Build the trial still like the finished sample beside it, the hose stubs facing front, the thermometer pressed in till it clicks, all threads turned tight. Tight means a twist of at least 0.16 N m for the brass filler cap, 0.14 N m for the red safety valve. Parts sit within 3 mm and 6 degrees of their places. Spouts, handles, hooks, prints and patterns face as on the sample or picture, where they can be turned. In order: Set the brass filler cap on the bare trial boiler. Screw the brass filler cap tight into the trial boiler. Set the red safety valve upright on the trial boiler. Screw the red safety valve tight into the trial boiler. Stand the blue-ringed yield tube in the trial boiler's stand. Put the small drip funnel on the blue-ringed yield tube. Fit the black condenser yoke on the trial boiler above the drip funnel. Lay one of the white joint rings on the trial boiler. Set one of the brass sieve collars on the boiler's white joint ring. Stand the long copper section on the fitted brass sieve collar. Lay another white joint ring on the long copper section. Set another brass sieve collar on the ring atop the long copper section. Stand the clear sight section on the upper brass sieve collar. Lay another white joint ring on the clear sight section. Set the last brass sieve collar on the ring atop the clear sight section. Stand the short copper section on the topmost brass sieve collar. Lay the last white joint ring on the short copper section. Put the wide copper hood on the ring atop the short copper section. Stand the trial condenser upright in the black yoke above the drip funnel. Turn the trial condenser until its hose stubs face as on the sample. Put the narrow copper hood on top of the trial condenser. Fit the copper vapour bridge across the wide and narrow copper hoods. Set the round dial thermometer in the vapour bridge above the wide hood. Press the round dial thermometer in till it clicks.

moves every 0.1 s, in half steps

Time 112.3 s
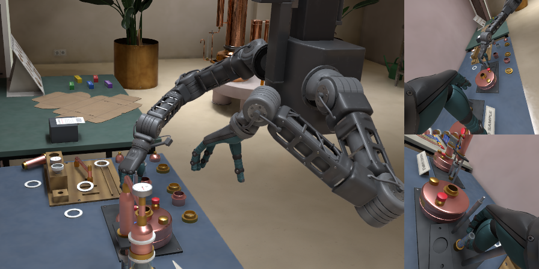C520 R451693629499600498449498414018t515531624i523563626m506563625r490543556e494631735 L517630538499600500582500442096t515512623i521394624m504394625r487393622e609632510

Rt500496500i500503500m500504500r500499505
Rr500499506
R500494500r500499505
R500482498t500501500r500499504
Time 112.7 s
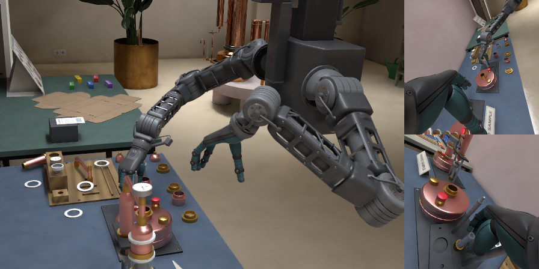C520 R451692629499600498449497414025t515527624i523566626m506567625r490541564e494630735 L517630538499600500582500442096t515512623i521394624m504394625r487393622e609632510

R496464494500504500500t500489500i500512500m500511500
R491452486500508500500t500485500i500516500m500515500
R479444475500516500500
R463444461500526500500
